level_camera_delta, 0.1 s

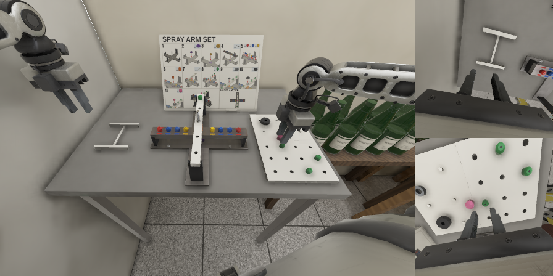R 249 370 362, -1 100 0, -1 0 -100, 28. L -374 270 380, 0 100 -1, 100 0 -1, 36. Base. Head -20 46. Camera 418, 0 72 69, 100 0 0

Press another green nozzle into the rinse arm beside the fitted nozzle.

R511523494499500499500 L500501500 B500500500
